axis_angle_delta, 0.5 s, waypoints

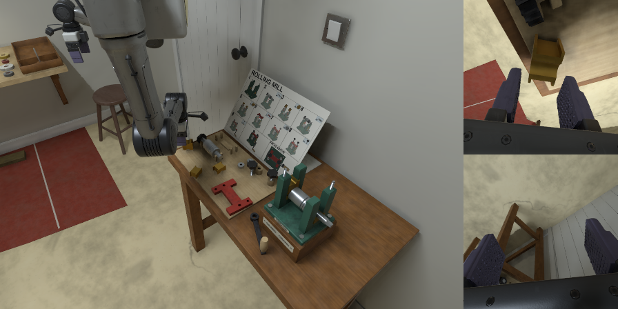R 392 -400 288, 0 0 -100, 0 -100 0, 94. L -14 -75 50, 0 0 -100, 5 100 0, 44. Base. Camera -116 827 767, -9 -73 -67, -99 11 0

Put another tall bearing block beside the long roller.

left position: 0.0 0.0 -1.5; rotation: 0.21 -0.28 0.94 0.1; gripper: 0.4
base: 0.0 0.0 0.0
